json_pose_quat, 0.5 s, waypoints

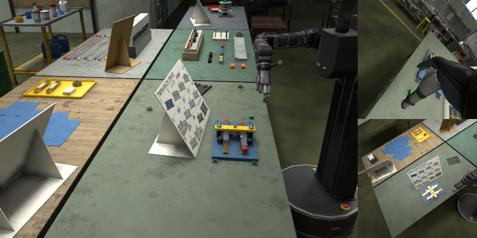R 483 182 113, 0 0 -100, 27 96 0, 81, tips 13 -10 103, 20 89 104, 6 90 106, -8 34 55, -18 33 50. Base. Camera 1046 1540 739, -10 -88 -46, -99 12 -2
{"arm": {"position": [0.483, 0.182, 0.113], "rotation": [0.001, -0.134, -0.991, -0.002], "gripper": 0.081, "thumb": [0.013, -0.010, 0.103], "index": [0.020, 0.089, 0.104], "middle": [0.006, 0.090, 0.106], "ring": [-0.008, 0.034, 0.055], "little": [-0.018, 0.033, 0.050]}, "base": [0.000, 0.000, 0.000]}

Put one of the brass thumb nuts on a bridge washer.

{"arm": {"position": [0.483, 0.149, 0.113], "rotation": [0.002, -0.147, -0.989, -0.001], "gripper": 0.064, "thumb": [0.012, 0.001, 0.104], "index": [0.020, 0.075, 0.106], "middle": [0.006, 0.078, 0.106], "little": [-0.018, 0.033, 0.049]}}
